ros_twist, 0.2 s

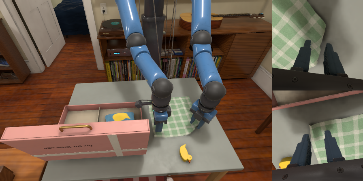R 662 -80 61, 4 0 -100, -100 1 -4, 30. L 642 112 34, -6 -4 -100, 77 63 -7, 29. Base. Camera 1067 -193 662, -74 3 -68, 6 100 -2

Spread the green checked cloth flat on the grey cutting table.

right_twist: {linear: {x: 0.000, y: 0.000, z: 0.000}, angular: {x: 0.00, y: 0.00, z: 0.00}}
right_gripper: {position: 0.030}
left_twist: {linear: {x: -0.001, y: 0.001, z: -0.037}, angular: {x: 0.00, y: 0.00, z: 0.02}}
left_gripper: {position: 0.029}
cmd_vel: {linear: {x: 0.000, y: 0.000}, angular: {z: 0.00}}
